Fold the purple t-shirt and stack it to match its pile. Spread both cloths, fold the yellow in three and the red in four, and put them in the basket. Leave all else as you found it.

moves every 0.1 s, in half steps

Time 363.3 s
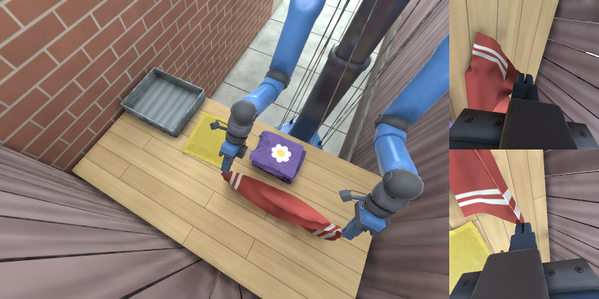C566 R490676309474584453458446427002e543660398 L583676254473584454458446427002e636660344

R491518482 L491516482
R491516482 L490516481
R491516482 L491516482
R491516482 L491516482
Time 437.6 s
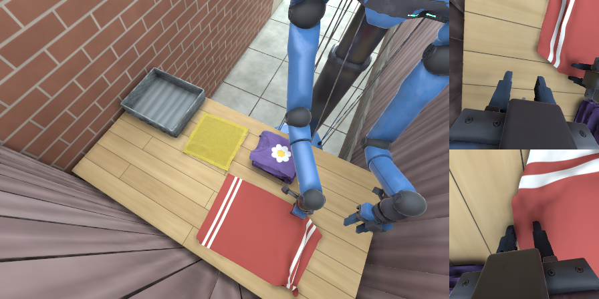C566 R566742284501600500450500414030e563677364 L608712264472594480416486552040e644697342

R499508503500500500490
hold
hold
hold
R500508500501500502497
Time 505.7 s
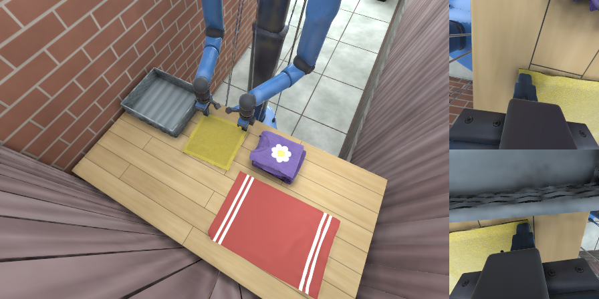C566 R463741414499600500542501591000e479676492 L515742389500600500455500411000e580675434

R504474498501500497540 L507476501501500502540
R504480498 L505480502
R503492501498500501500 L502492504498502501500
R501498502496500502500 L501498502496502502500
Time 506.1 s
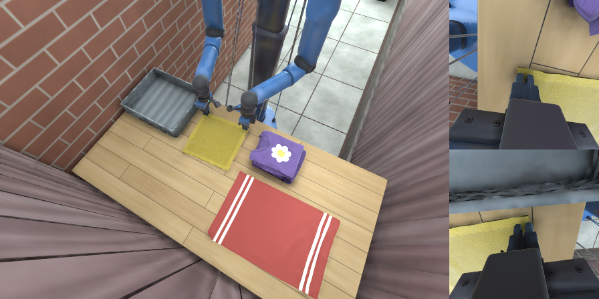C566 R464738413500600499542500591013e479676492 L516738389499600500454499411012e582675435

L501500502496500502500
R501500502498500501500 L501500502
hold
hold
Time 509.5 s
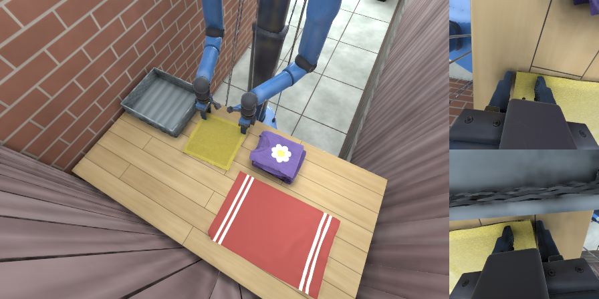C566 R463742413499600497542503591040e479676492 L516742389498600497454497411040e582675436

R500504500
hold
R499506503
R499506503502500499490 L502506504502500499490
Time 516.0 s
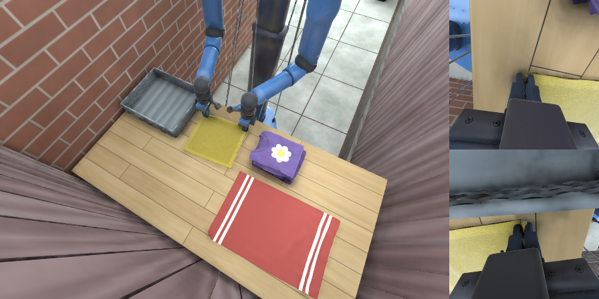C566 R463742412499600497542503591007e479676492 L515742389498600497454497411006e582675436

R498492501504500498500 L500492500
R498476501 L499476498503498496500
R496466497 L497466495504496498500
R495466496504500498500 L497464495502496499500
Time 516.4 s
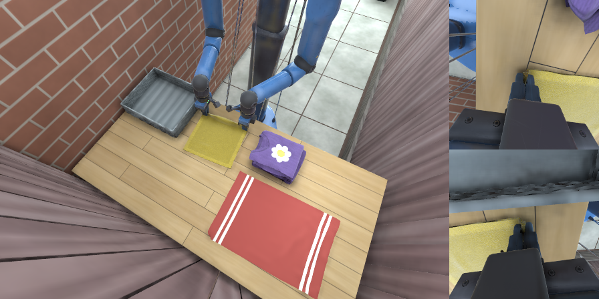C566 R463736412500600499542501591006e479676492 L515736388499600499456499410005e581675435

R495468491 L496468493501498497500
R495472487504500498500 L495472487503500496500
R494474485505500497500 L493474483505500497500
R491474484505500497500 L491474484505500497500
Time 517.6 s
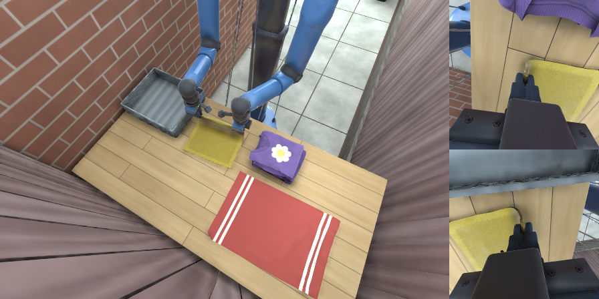C566 R456722399506599510542488590006e474676471 L509722375506599510456512411005e565676423

hold
hold
hold
hold
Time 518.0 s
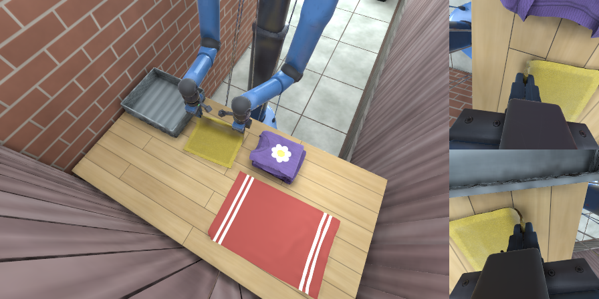C566 R457722400506599510542488590006e474676470 L509722376506599510456511411005e565676423

R499502498
R499504498
R500502500
hold
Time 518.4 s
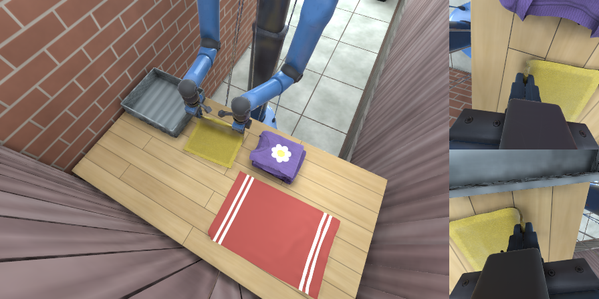C566 R456723400506599510542488590006e474676470 L509722376506599510456511411005e565676423

hold
hold
R494504489506500499500 L495504491505498497500
R491508480510500497500 L491508480509498495500
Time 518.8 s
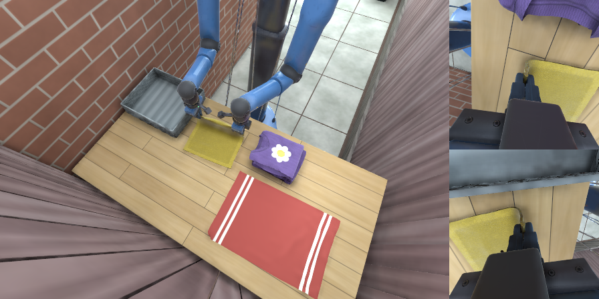C566 R456723399506599512542487590006e473675468 L509723375506599511457513411005e564676422

R488510474512498496500 L488510474512498496500
R488510473512498496500 L489510476512496496500
R488508474512498496500 L490510478511496494500
R490508478511498494500 L490510478511498494500
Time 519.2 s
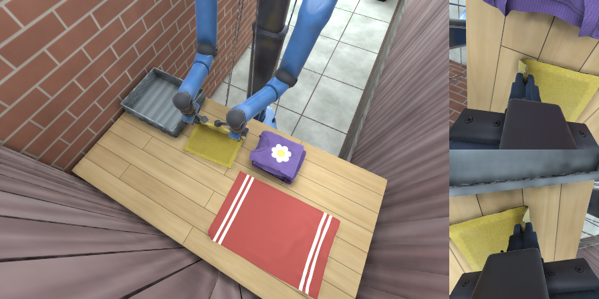C566 R453725393510597522540476589006e470673458 L506725369510597521460523411005e557675415

R492512481512500493500 L492512481513498495500
R493518483513500495500 L493516483513498495500
R493520483513500495500 L493518483513500495500
R493518483513500495500 L493518483513500495500
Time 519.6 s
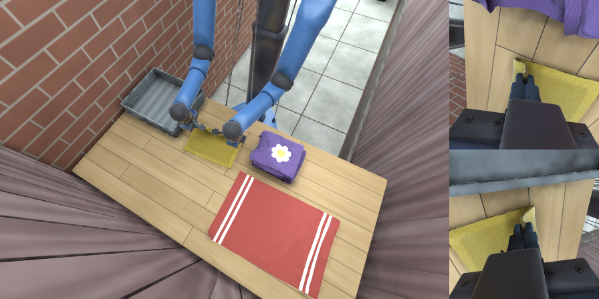C566 R452729389514594531538466586006e467669448 L505729365514594531462534414005e551672407

R491518484513500495500 L493518483512500493500
R492520486513500495500 L494520485514500492500
R493522488514500492500 L493522488515500494500
R494524489516500491500 L495524491515500494500
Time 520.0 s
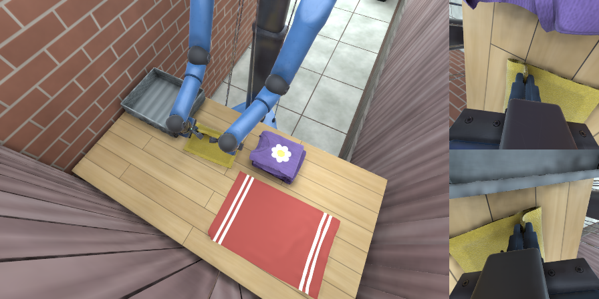C566 R450734386519589542536454581006e463663437 L503734362519589541464545418005e545668399

R497526490515500494500 L496526493517500493500
R498524492515500494500 L496524493515500494500
R498514496 L499514494509500495500
R500502500504500498500
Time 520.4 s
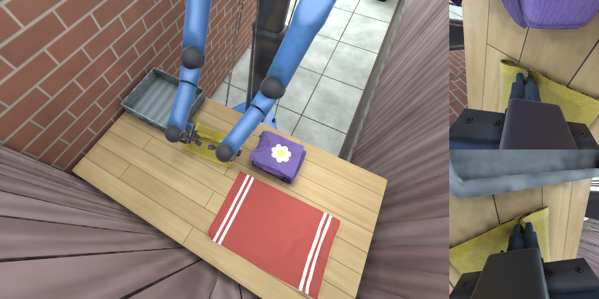C566 R449738384522584549535446577006e458653424 L502738361522584549466554423005e538662390

hold
hold
hold
hold
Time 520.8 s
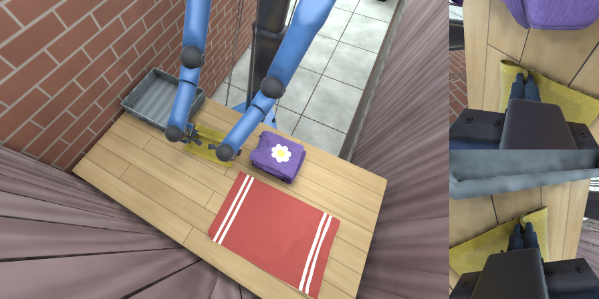C566 R450738384522584549534446577006e458653423 L503738361522584549466554423005e538662390

L500500500
R501500502
hold
hold
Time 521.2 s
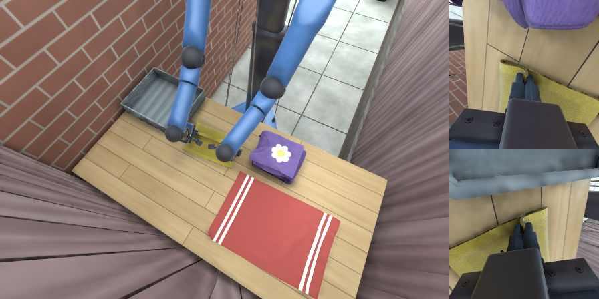C566 R450738384522584550534446577006e458653424 L503738361522584549466554423005e538662390

hold
R500500500500500500514 L500500500500500500515
hold
R500498500 L500498500
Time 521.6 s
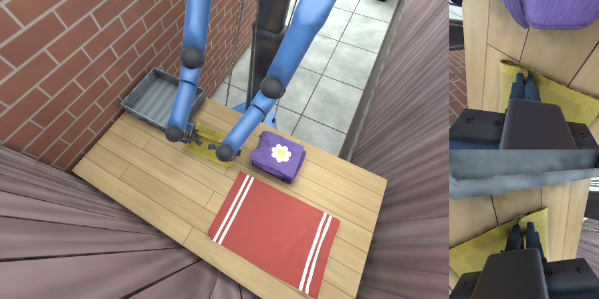C566 R450738384522584549534446577018e458653424 L503738361522584549466554423005e538662390

hold
hold
hold
hold
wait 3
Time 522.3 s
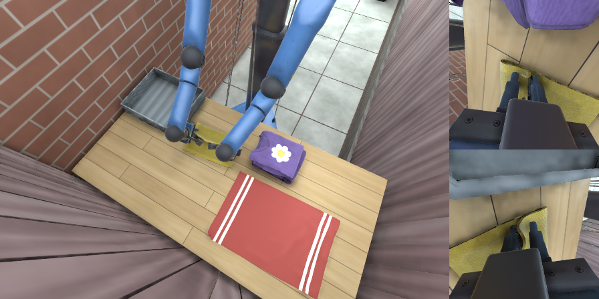C566 R450738385522584550534446577020e458653424 L503738361522584549466554423020e538662390

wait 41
R500498500 L500498500
hold
R500498500 L500498500
R496496493496500502500 L496498493498500501500
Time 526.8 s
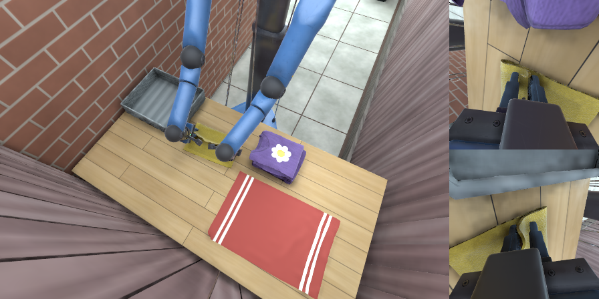C566 R450738384522584549534446577020e458653424 L502738361522584549466554423020e538662390

R491494480491500505500 L491496480493500504500
R487494471488500504500 L487494471489500506500
R485494467488500504500 L485494467487500505500
R485492467485500506515 L486490466483500507515
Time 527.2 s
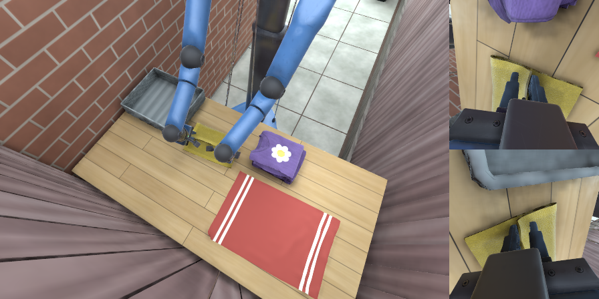C566 R447736378519589542536454581020e458653423 L499736354519589541464545419020e538661389

R485486465476500511500 L485484467478500510500
R485478467473500512500 L485478467473500512500
R486474469471500513500 L485474467471500513500
R486480469473500512516 L487480471473500512509
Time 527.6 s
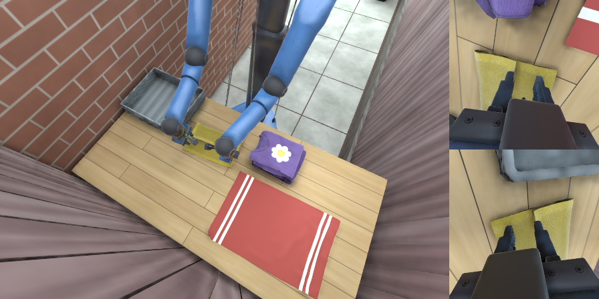C566 R443732370510597522540475588040e460659431 L496732347510597522461524411040e541665393

R487490471476500511500 L487490471475500509500
R487498471478500510500 L487498471478500510500
R487500471478500510500 L487502471478500510500
R490500478483500507500 L490500478483500507500
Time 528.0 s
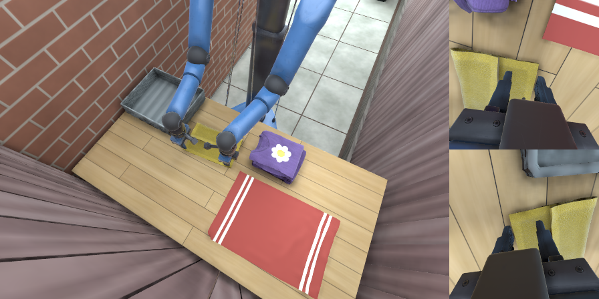C566 R440731364503600506541493591040e462663436 L493731341503600506460506409040e544667397

L497498490
R500500500498500501500 L499500498498500501500
L500500500
R500500500
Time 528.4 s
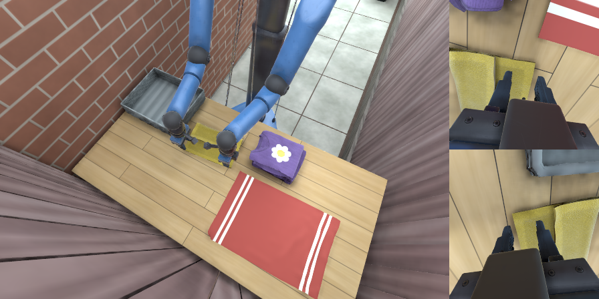C566 R440731364502600504541495591040e462663437 L493731340502600504459504409040e544667398

R499506498 L500506500
R499520498 L502520499
R502530499498502501500 L502530499498498501500
R501532497 L502532499
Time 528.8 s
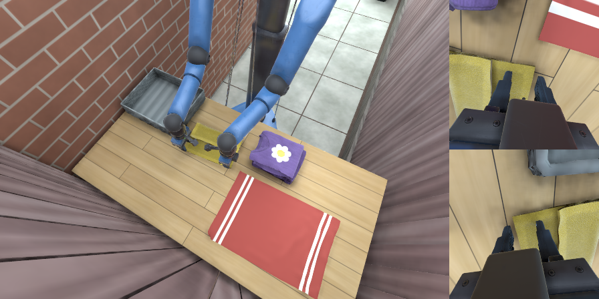C566 R440736363502600504542496591040e462663436 L493736340502600503460504408040e544667398

R501532497 L502532499
R501532497500502500500 L501532497
R499526498 L502526499498498501500
R500512500
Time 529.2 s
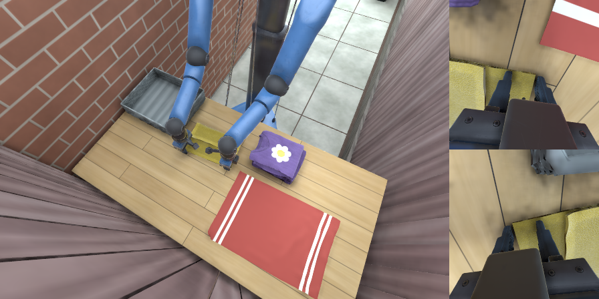C566 R440742363502600504543496590040e462661434 L493742339501600503461503408040e544667397

L501502502500500500500
hold
hold
R500504500 L500502500
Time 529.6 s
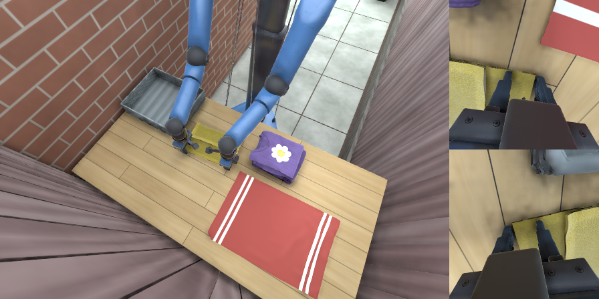C566 R440742363502600504543496590040e462661434 L493742340502600503461503408040e544667397

L500504500
R500504500
R500506500 L500506500
hold
hold
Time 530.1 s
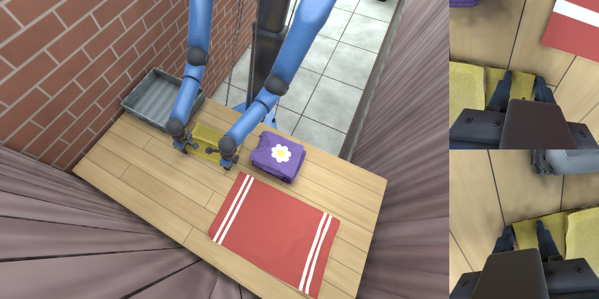C566 R440742363502600504543496590040e461661433 L493742340501600503461503408040e543667397

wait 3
L500506500
R500506500498500501492 L500506500500500500490
hold
hold
R500506500500500500497 L500508500
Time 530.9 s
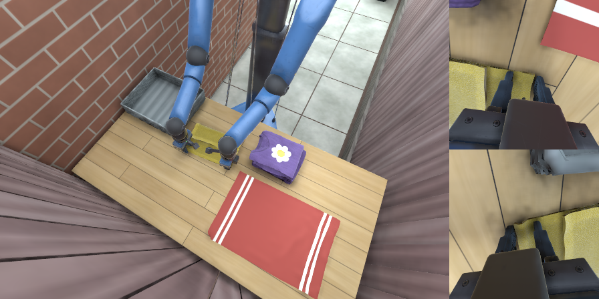C566 R440742363502600504543496590032e462661434 L493742340502600504461504408031e543667397

R500506500500500500490
R499506498 L499506498
R498506496498500501509
hold
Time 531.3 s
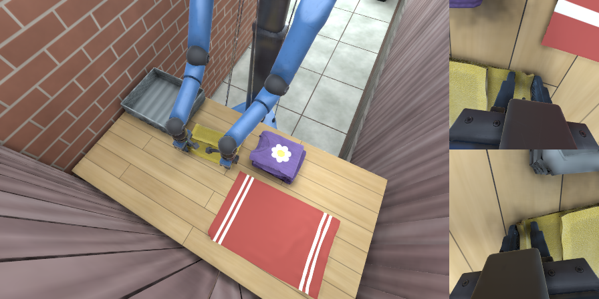C566 R440742363502600504543496590023e462661434 L493742340502600504461504408031e543667397

hold
hold
R499506503500500500490 L499508498498500501490
R499508503500500500490 L499506498498500501490
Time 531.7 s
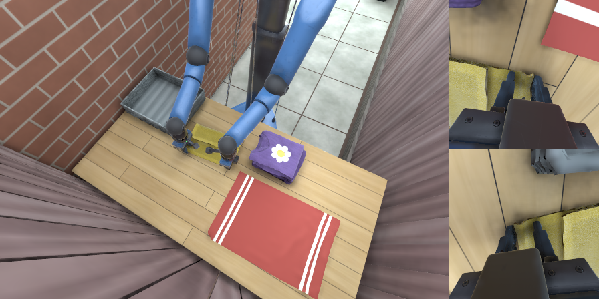C566 R440742362502600503543497590031e462661434 L493742340502600504461504408031e543667397

R501508502500500500490 L499506498498500501490
hold
L499508498499500498503
hold
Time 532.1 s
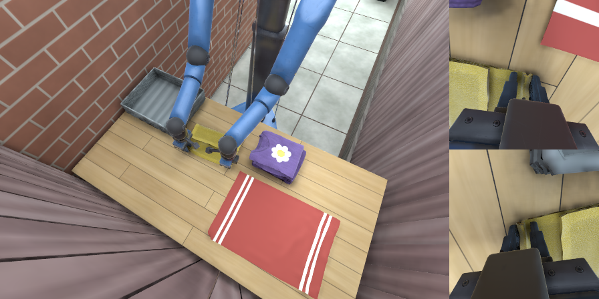C566 R440742363502600503543496590022e462661434 L493742340502600503461503408024e543667397

R497508499500500500492 L499506498500500500490
L499508498500500500490
L500508500500500500490
hold
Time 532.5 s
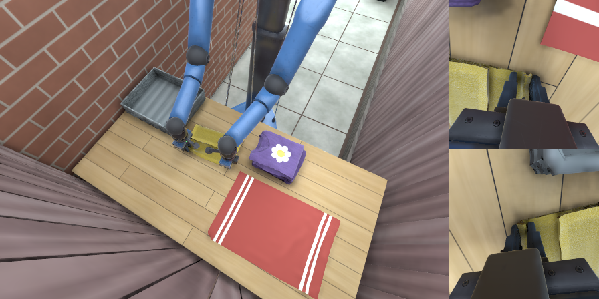C566 R440742363502600504543496590014e462661434 L493742340502600503461504408019e543667397

hold
hold
R499506498500500500493 L500506496498500501493
R499508498500500500493 L500506496498500501493
R499508498500500500493 L499508498500500500493
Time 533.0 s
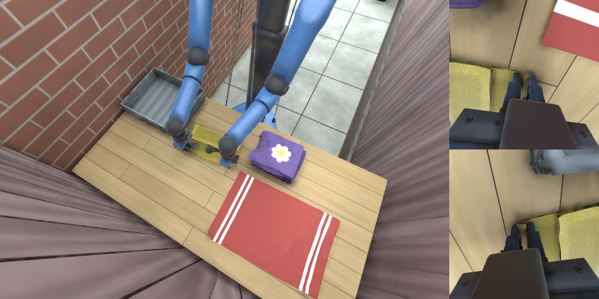C566 R440742363502600504543496590014e462661434 L493742340501600503461503408015e544667397

L499508498
R498506501
hold
R498508501
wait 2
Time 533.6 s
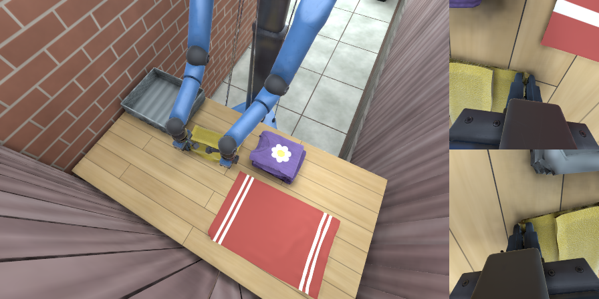C566 R440742363502600503543496590007e462661434 L493742340502600503461504408008e543667397

hold
hold
L499506498
hold
hold
L500508500
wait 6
R500506500
hold
hold
R498508501
hold
hold
R498506501
hold
hold
hold
R500508500
hold
hold
R498506501
hold
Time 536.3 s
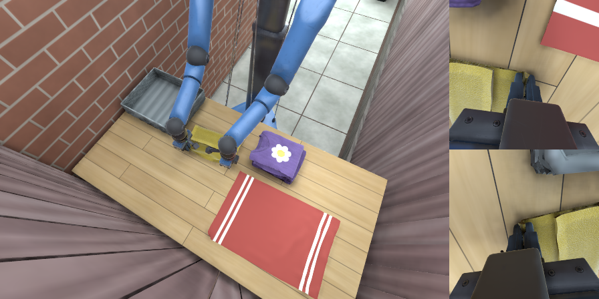C566 R440742363502600503543496590007e462661434 L493742340502600503461503408008e543667397

hold
hold
hold
hold
R500508500
hold
hold
R498506501
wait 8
R501492502496498502500 L500492500496500502500
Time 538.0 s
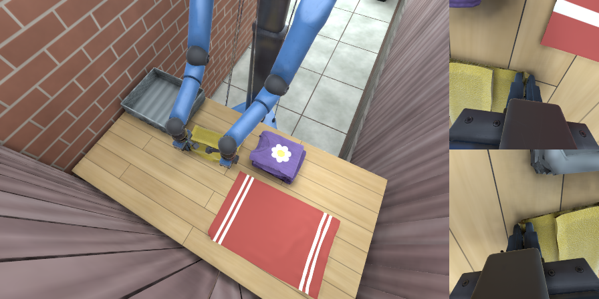C566 R440741362502600503543496590007e462661434 L493742340501600503461503408007e543667397

R501478502493498504500 L500476500493502504500
R499468503491498505500 L501466502490502503500
R500462504489496506500 L502462504490502503495
R507466512488498507500 L506466511489500506500
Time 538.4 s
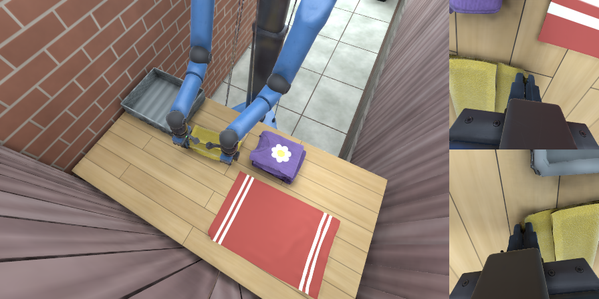C566 R440735363499600497541503591006e464666440 L493736340499600497459497409006e547670401

R510470519485500506500 L508470519486500508500
R511472524483500507500 L511472524483500507500
R509474525483500507500 L511472524481500508500
R510482527481500508500 L512482526480500509500
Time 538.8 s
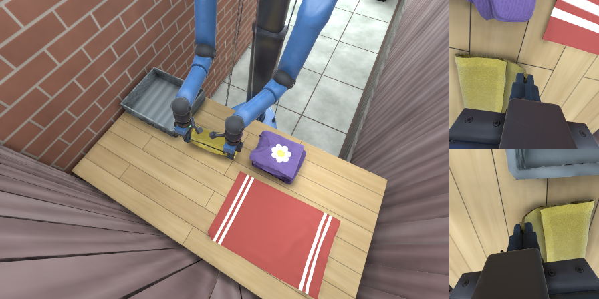C566 R442729368494599485540516590006e468671453 L496729344493599485460484410004e555674411

R512490527480500509500 L512492527480500509500
R513494529481500510500 L513494529480500509500
R513496529481500510500 L513494529480500509500
R512502530478500510500 L512502527478500510500
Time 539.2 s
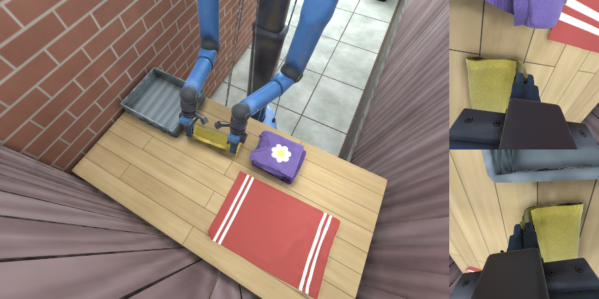C566 R445727374486595470538533586006e473675469 L498727351487595470462468413004e565676422

R512510530478500510500 L512510527478500510500
R513514529480500509500 L513512529478500510500
R512514527480500509500 L513512529478500510500
R511516524480500509500 L511516524480500509500
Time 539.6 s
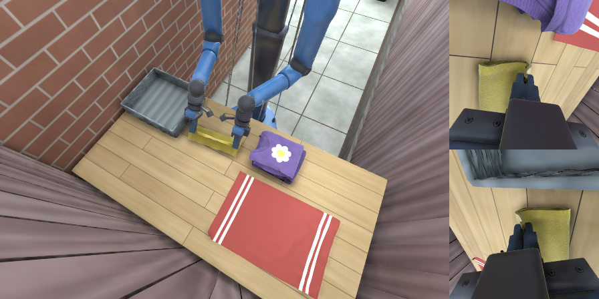C566 R448730381479586454535550579006e477676484 L502730358480586454465450421004e576676432

R509520520481500508500 L510522519483500507500
R508522519483500507500 L509524518483502507500
R507522517485500506500 L506522515483502507500
R506514511490500503500 L503512510489500506500
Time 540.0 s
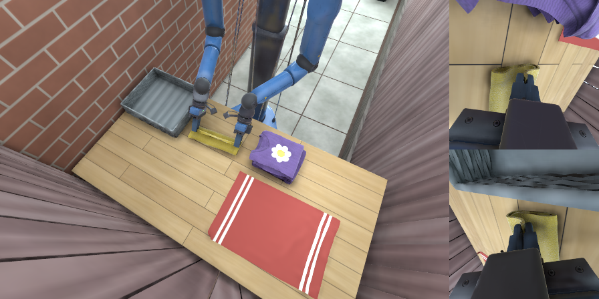C566 R450734384475580445533560573006e479675494 L503734361476580445467440427004e584675436

hold
hold
hold
hold
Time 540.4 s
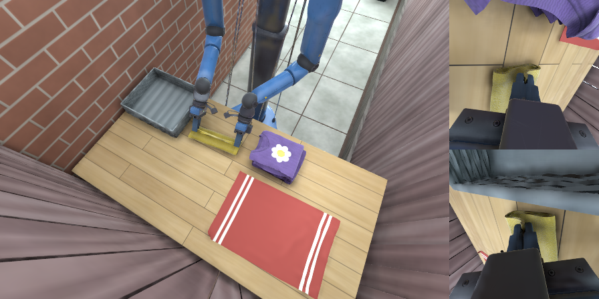C566 R450735385475579444532561572006e479675495 L503735361475579444468439428004e585675437

hold
R501502506496500502500 L503502505496500502500
R503504510493500504500 L505504509492500502500
R506506511493500504500 L506506511492500502500
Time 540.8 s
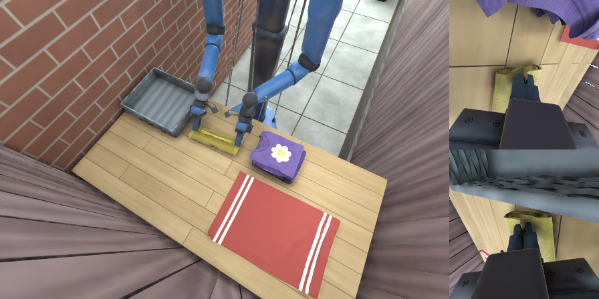C566 R450736386474577441531564570006e479675497 L504735363474577441469436430004e586674437

R505504509493500504500 L506506511493500504500
R503506510493500504500 L505506509491500505500
R503506510493500504500 L502506508493500504500
L503504505
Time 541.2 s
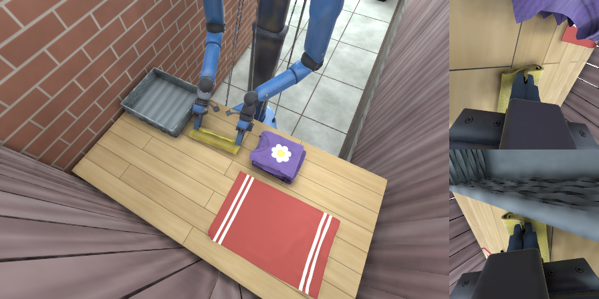C566 R451737388472573438530568567006e480674501 L505737364472573438470432433004e589674438

R501500502 L501500502498500501500
hold
L500500500
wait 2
R500498500500500500510 L500498500500500500512
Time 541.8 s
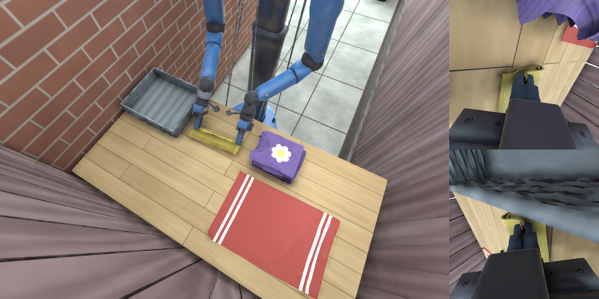C566 R451737388472573438530568567006e480674501 L505737365472573438471432433004e589673438

R501496502 L503496501
R501496502 L503494501
R501496502 L501496502
R501496502 L498496501
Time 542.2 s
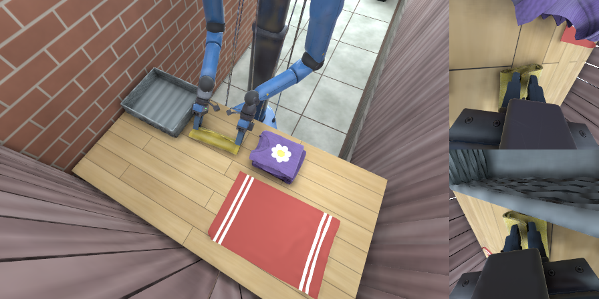C566 R451736388472573438530568567016e480674502 L505736365472573438471432433016e590673438

R502496504 L502496504
R507494517 L509494516
R512492530502500499500 L513492529502500499500
R515492537 L517492536
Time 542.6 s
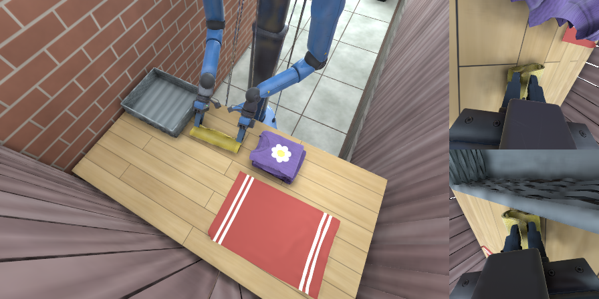C566 R453735392472573438530568567016e480673505 L507735368472574438470432433016e593673438

R515492537504500498514 L516490534502500499514
R512484527507500496500 L512484527507500496500
R506476515512500496500 L507476517512500493500
R503474510515500494500 L504474512515500494500
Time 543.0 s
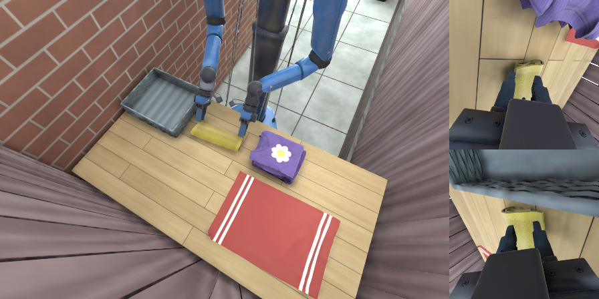C566 R456731398474578443532562571030e480672510 L510730375475578443468438429030e597671439

R503472510514500492500 L503474510515500494500
R506472511512500493500 L506472511514500492500
R506474511513500495500 L506472511512500493500
R504484507 L504484507
